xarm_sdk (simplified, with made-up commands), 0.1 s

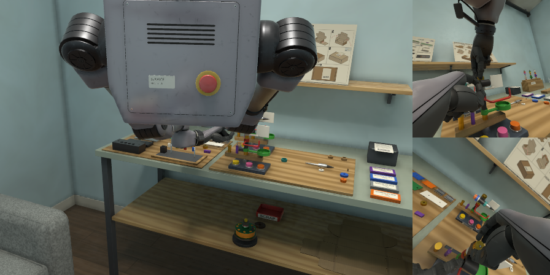R 702 -181 986, 1 -2 -100, 91 -42 2, 22, tips 19 28 124, 22 63 125, 5 67 126, -12 43 56, -28 40 51. L 640 -121 911, 12 -80 -59, -68 37 -64, 0, tips 32 -78 95, 26 -110 121, 5 -40 64, -11 -37 59, -27 -36 54. Base. Camera -754 -83 1377, 95 5 -30, 6 -100 2
right.set_servo_cartesian([701.7, -181.4, 985.8, 178.8, 0.7, 65.1])
right.set_gripper_position(191)
right.move_thumb(18.7, 28.3, 124.1)
right.move_index(21.9, 63.0, 124.8)
right.move_middle(5.0, 66.7, 126.1)
right.move_ring(-11.8, 42.7, 55.8)
right.move_little(-27.7, 40.0, 50.8)
left.set_servo_cartesian([640.0, -120.6, 911.2, -132.6, -29.8, -146.7])
left.set_gripper_position(0)
left.move_thumb(32.4, -78.0, 94.7)
left.move_index(26.4, -109.9, 121.5)
left.move_middle(5.0, -40.0, 64.1)
left.move_ring(-11.2, -37.4, 58.6)
left.move_little(-26.8, -36.2, 54.4)
base.move(0.0, 0.0, 0.0)

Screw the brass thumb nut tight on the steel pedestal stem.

right.set_servo_cartesian([701.5, -182.6, 986.2, 178.7, 0.0, 91.5])
right.set_gripper_position(287)
right.move_thumb(16.4, 22.8, 124.0)
right.move_index(22.8, 68.8, 124.8)
right.move_middle(5.0, 70.1, 125.1)
right.move_ring(-11.7, 41.6, 61.1)
right.move_little(-26.7, 37.9, 56.4)
left.set_servo_cartesian([639.9, -121.4, 910.9, -132.7, -29.7, -146.8])
left.set_gripper_position(1)
left.move_thumb(32.4, -78.1, 94.5)
left.move_index(26.4, -110.3, 121.1)
left.move_middle(5.0, -40.2, 64.7)
left.move_ring(-11.1, -37.4, 58.5)
left.move_little(-26.6, -36.2, 54.3)
